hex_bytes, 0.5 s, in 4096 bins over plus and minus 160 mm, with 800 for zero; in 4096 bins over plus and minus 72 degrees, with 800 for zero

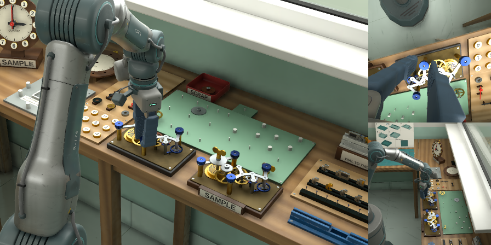R -59 880 1229, 0 100 0, -42 0 91, 29. Base. Camera 934, 3 56 83, 100 -5 0

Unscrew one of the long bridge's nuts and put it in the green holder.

8007F384F800800800FFF800800800
